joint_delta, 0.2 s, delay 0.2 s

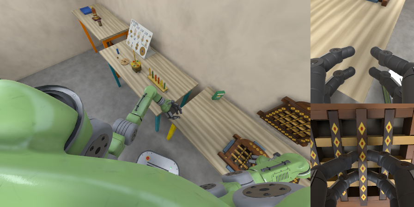R joints 56 -16 64 38 31 -100 95, 317 -544 37, 3 -4 -100, -50 -86 2, 6, tips 18 -10 146, 18 12 146, -18 12 146, -18 -10 146. L joints -1 -18 65 32 88 -105 21, 450 -13 105, -7 -82 -57, -100 9 0, 23, tips 18 20 147, 18 -19 146, -18 -19 146, -18 19 147. Torso joints 749. Base. Camera 94 22 836, 46 17 -87, 35 -94 0

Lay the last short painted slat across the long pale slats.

R501509486495494514493494t500527484i500458470m500460472r500540472 L500501500500500500500499t500499500i500501500m500501500r500500500 B500500500
